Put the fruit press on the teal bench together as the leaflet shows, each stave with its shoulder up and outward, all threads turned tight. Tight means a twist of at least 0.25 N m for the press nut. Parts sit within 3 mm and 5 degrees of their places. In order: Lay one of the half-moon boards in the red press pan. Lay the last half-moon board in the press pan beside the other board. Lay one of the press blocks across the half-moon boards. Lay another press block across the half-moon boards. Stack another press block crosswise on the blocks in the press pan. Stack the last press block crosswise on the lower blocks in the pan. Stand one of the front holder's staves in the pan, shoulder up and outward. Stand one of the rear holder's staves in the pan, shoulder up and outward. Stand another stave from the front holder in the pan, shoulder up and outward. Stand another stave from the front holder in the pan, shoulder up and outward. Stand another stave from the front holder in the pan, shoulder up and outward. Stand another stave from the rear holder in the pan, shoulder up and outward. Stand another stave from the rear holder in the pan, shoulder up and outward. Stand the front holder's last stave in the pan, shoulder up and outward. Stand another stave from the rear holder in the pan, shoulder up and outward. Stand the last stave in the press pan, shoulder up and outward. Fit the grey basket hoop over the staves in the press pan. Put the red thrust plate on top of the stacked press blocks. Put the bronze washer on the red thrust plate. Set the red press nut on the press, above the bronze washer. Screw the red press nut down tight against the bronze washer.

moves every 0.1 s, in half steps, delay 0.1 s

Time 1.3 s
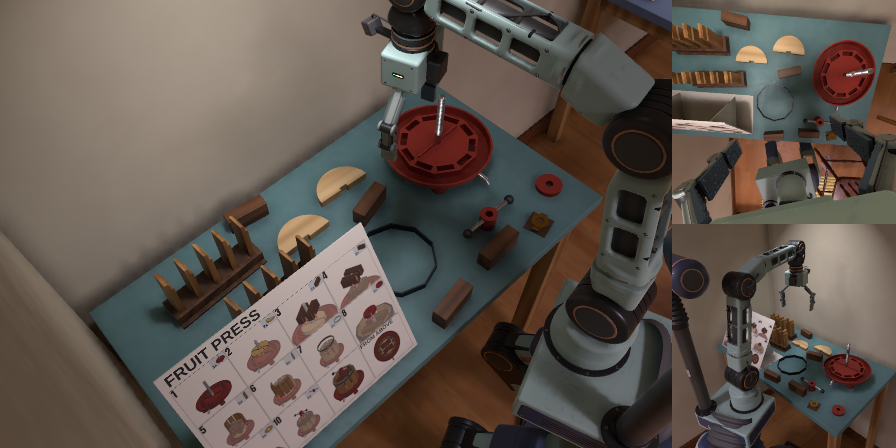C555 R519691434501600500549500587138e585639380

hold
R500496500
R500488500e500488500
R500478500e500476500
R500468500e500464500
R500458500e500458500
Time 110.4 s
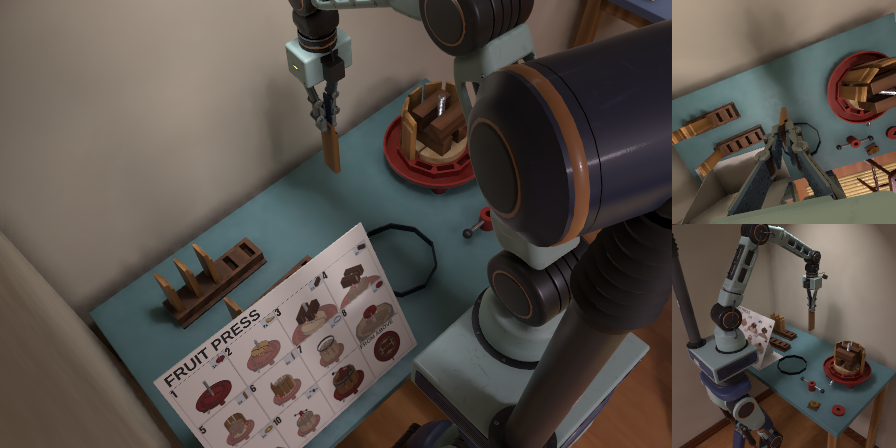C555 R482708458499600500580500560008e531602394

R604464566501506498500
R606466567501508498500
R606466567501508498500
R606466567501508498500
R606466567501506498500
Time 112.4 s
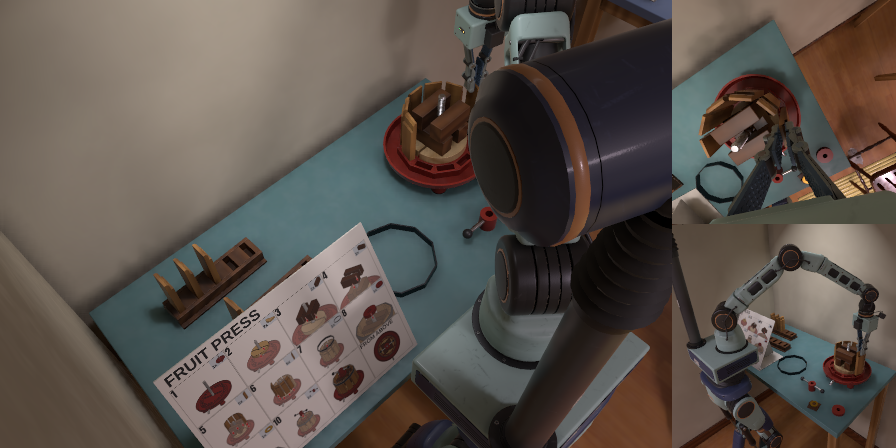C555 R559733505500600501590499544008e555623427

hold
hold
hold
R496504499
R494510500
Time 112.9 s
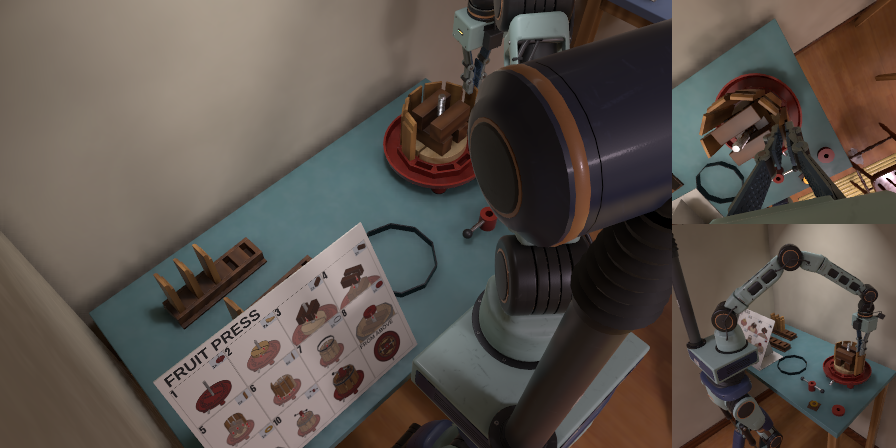C555 R558733505500600501590499544008e555623427

R496518501
R500520500
R503522499
R502520501499500502500
R502516501
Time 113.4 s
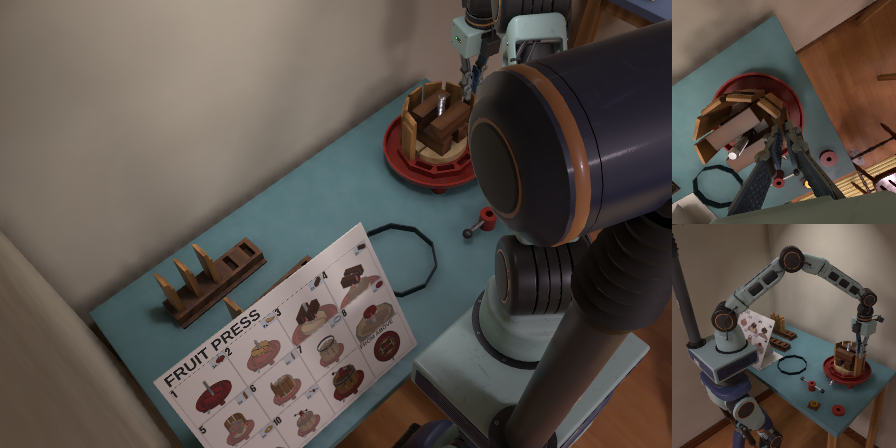C555 R558738505500600501590500544008e555625428

R500510500
hold
hold
hold
R500502500499500502510
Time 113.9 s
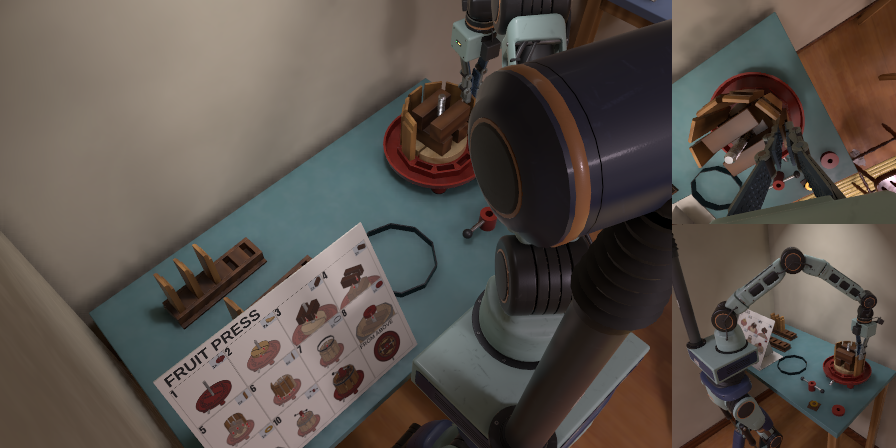C555 R558740505500600500590500544008e555626429

R500502500499500502505
R500502500500500500500
hold
R498496499
R496474499
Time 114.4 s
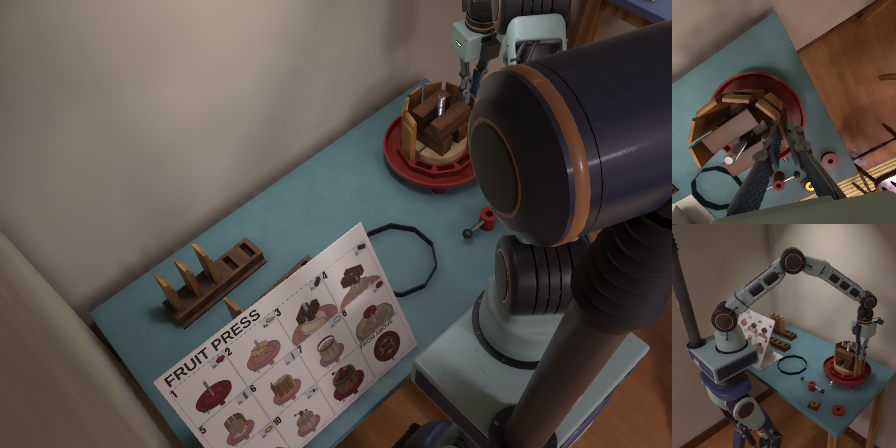C555 R558740505500600500590500544013e555627429

R489450494
R464434477500498500500
R435436456500496500500
R412456442500494500500
R402482434498492499500
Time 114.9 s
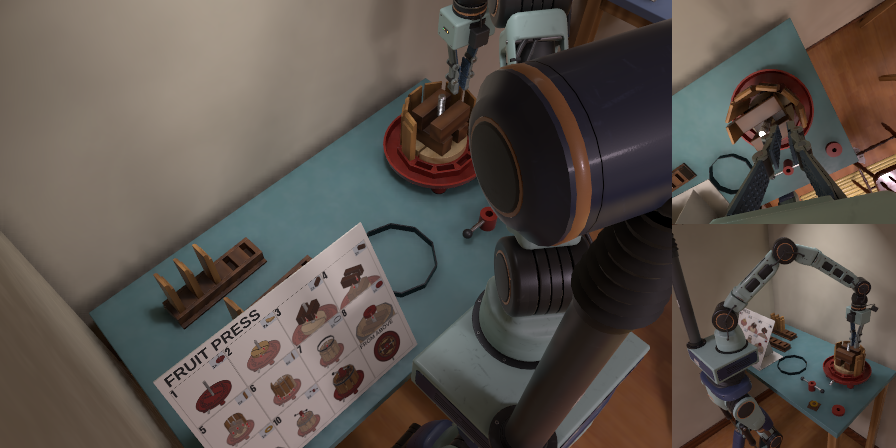C555 R548726498499600501589500545013e552618421

R396498429498492499500
R394506429500494500500
R396510429497494501500
R394512427497492501500
R394514429498492499500
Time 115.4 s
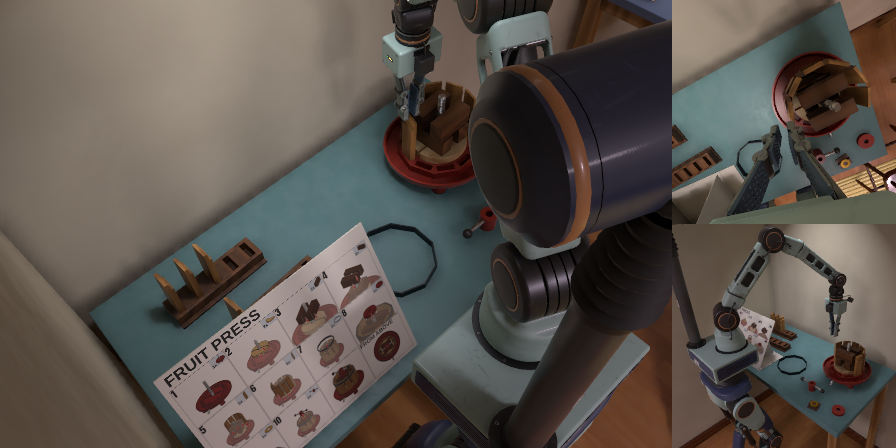C555 R520727479500600501586500551013e541609410

R394514429500494500500
R397512430499494502500
R396512429499492502500
R396512429498492499500
R394514429498492499500
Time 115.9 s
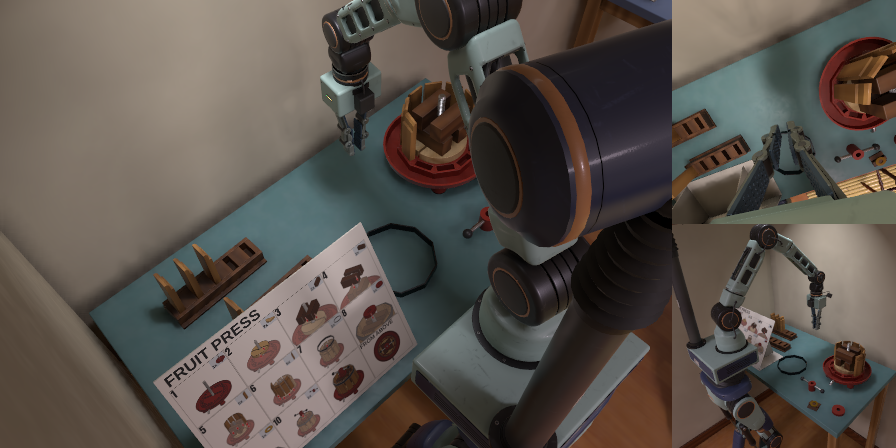C555 R495730462500600501583500556013e530607402

R397514430499494502500
R396514429499494502500
R396512429499492502500
R396512429500492500500
R394514429500494500500
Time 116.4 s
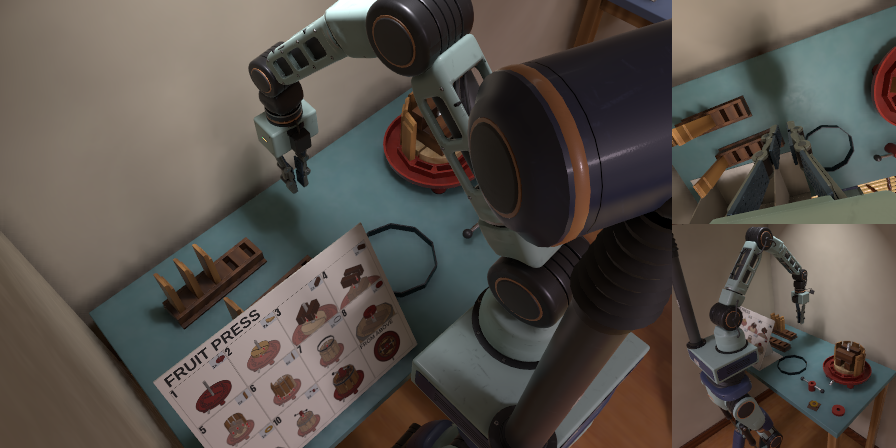C555 R466733443500600500579500562013e516609396

R394514427499494502500
R398514428499492502500
R397512430499492502500
R396514429500492500500
R402514434500494500500
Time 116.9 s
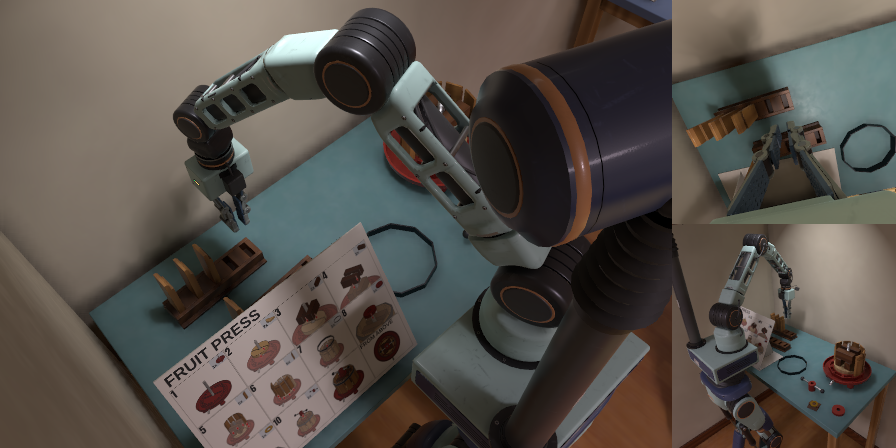C555 R435737422500600500574500567013e501617390

R427510449499496502500
R451506466499496502500
R476502485
hold
hold
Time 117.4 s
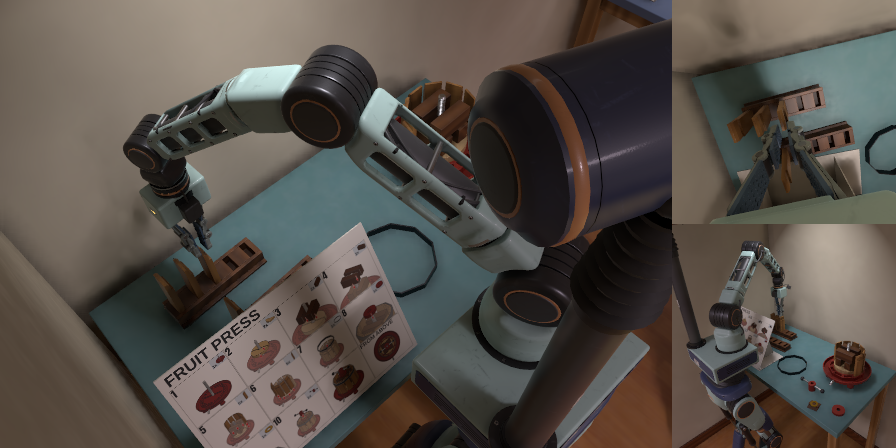C555 R420739412501600500572499570013e491625385

hold
hold
R500516500500500500509
R500530500
R499536502
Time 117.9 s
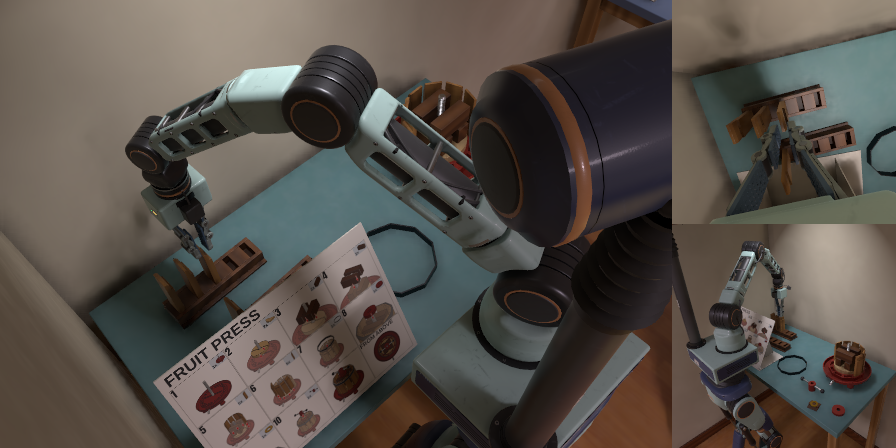C555 R420741412500600500572500570020e490626386

R497530501
R500518500
hold
hold
hold
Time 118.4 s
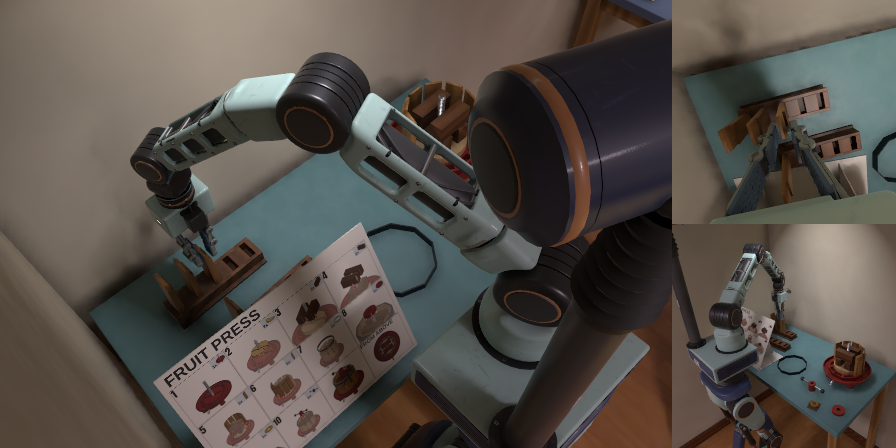C555 R420747412500600500572500570022e488629387

R500500500499500502478
hold
R500500500500500500500
hold
hold
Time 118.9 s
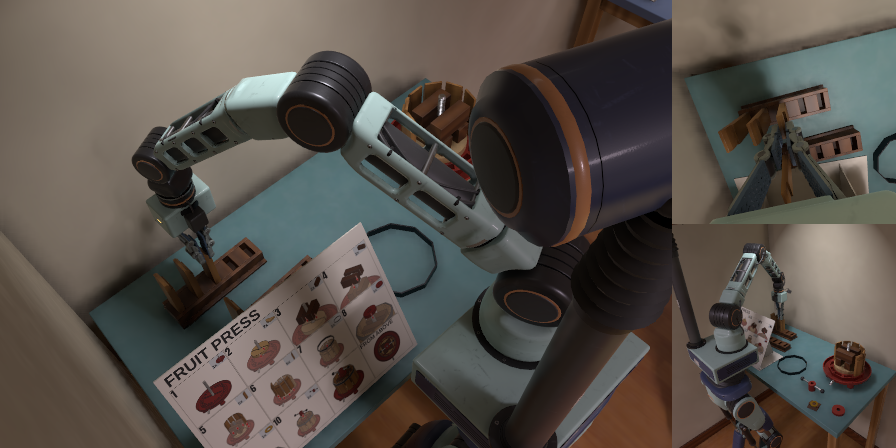C555 R420746412500600500572500570009e489629387

hold
R500496500
R500474500
R502446501
R516420503500504500500
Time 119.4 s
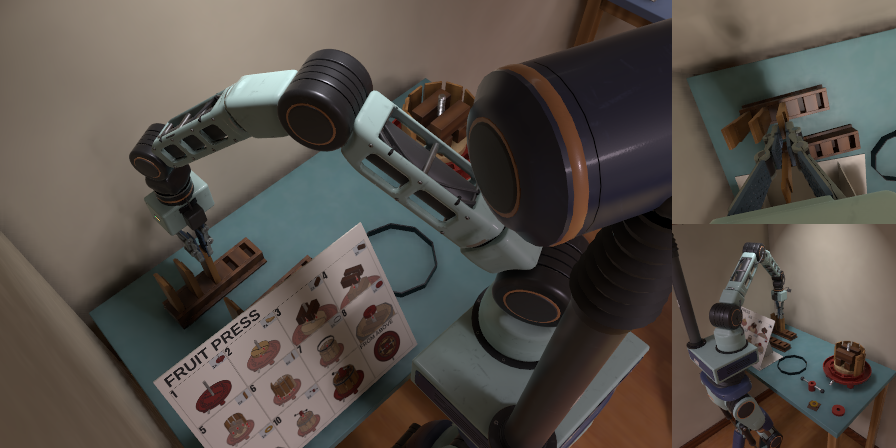C555 R420743412500600500572500570008e489628386

R534410506500506500500
R569428514500510500500
R603456519501516498500
R623480524499520497500
R629490526499522497500
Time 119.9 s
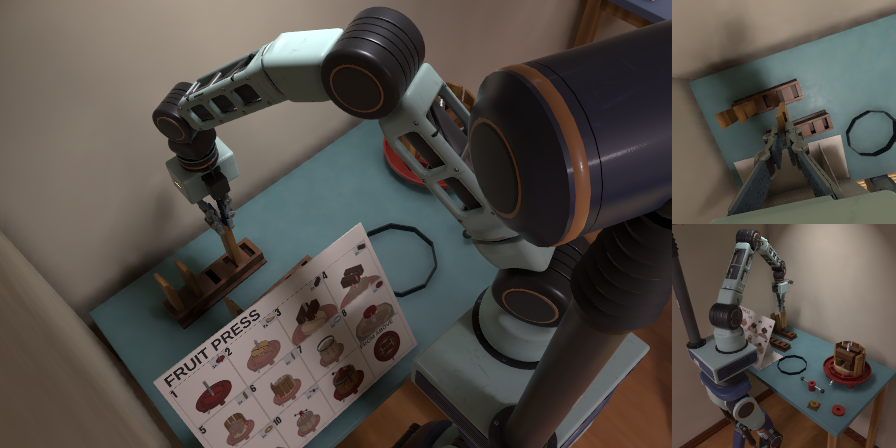C555 R437726415499600501578500563008e503612383

R629494531499522497500
R628494534499520497500
R628494539499522497500
R625494542501522498500
R623494548501522498500
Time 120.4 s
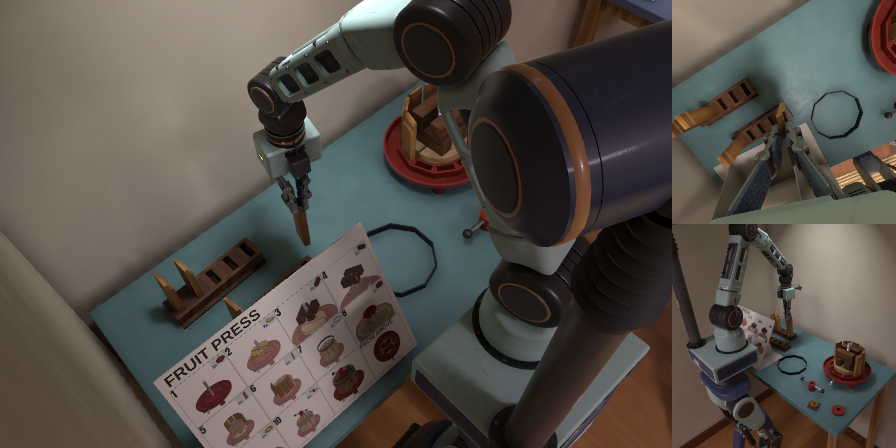C555 R468724423499600500588501547008e523600381

R618494550501522498500
R616494556499522497500
R618494563499522497500
R613494565501520498500
R611494571501520498500
